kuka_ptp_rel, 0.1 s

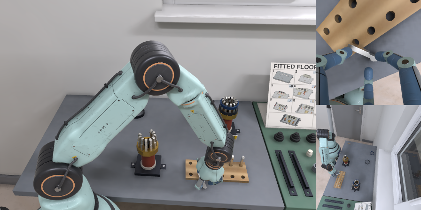R joints 74 38 113 34 34 54, 173 -421 896, 22 9 -97, -90 -37 -24, 42, tips 0 -42 146, 20 11 147, -19 12 147. Torso joints 314. Base. Camera -472 -295 1755, 78 5 -62, 6 -100 -1

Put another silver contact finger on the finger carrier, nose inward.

PTP_REL {A1 -0.01, A2 0.19, A3 -0.08, A4 0.09, A5 -0.09, A6 -0.11}
GRIP(42.0)
